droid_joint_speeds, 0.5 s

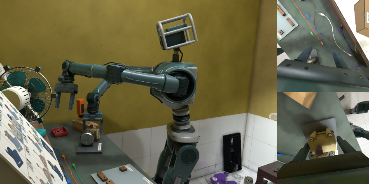R joints 94 7 -123 74 -75 60 -34, 505 -29 919, 0 0 -100, -100 -9 0, 90. L joints 100 11 -99 49 -95 98 -74, 621 164 1121, 8 29 -95, 94 -34 -2, 70. Torso joints 482. Base. Camera 271 1369 1440, -3 -98 -19, -100 2 3

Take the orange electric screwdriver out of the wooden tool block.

[0.08, 0.03, 0.04, 0.05, 0.03, 0.06, 0.01, 0.14, 0.00, 0.04, -0.01, 0.05, 0.01, 0.04, 0.12, 0.37, 0.000, 0.000, 0.000, 0.000]
